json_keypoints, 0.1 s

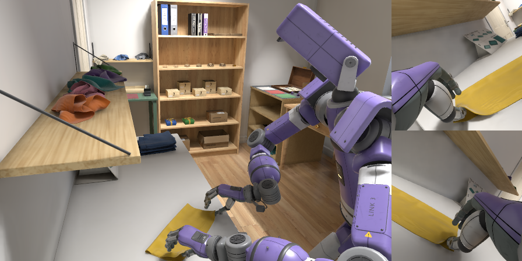R 450 -39 838, 58 -2 -82, 80 -21 57, 27, tips 15 26 125, 21 68 126, 4 68 125, -13 67 122. L 538 173 838, 50 -29 -82, -77 29 -57, 26, tips 15 -26 124, 21 -67 125, 4 -67 125, -12 -68 122. Base. Camera 426 844 1460, 10 -94 -33, -99 -11 2
{"right": {"points": [381.0, -36.4, 936.0, 431.9, -34.4, 824.8, 468.9, -44.0, 851.3], "thumb": [15.3, 26.1, 124.7], "index": [21.0, 67.6, 125.6], "middle": [3.8, 67.6, 125.3], "ring": [-12.9, 67.4, 122.0]}, "left": {"points": [477.9, 207.6, 936.3, 520.0, 179.2, 825.1, 555.4, 166.0, 851.5], "thumb": [15.0, -26.3, 124.3], "index": [21.0, -67.4, 125.0], "middle": [4.1, -67.3, 124.9], "ring": [-12.4, -68.0, 121.8]}, "base": [0.0, 0.0, 0.000]}

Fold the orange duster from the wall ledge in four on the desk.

{"right": {"points": [365.3, -32.5, 939.1, 415.9, -30.5, 827.8, 453.2, -40.1, 854.4], "thumb": [15.3, 26.0, 124.8], "index": [20.8, 68.0, 125.9], "middle": [3.8, 68.1, 125.1], "ring": [-12.8, 67.0, 121.9]}, "left": {"points": [460.8, 214.3, 939.1, 502.8, 186.0, 827.9, 538.4, 172.7, 854.3], "thumb": [14.9, -26.4, 124.3], "index": [21.0, -67.3, 125.0], "middle": [4.0, -67.2, 125.0], "ring": [-12.4, -67.6, 121.1]}, "base": [0.0, -0.1, 0.000]}
